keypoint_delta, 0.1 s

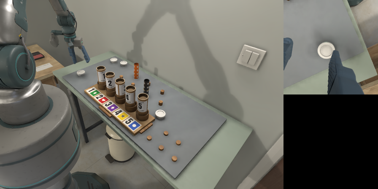R -389 542 970, 1 100 -1, -100 1 0, 66. Base. Camera 667, 2 63 77, 100 -3 0

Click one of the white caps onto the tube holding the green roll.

R483541517498502502498500503 B500500500
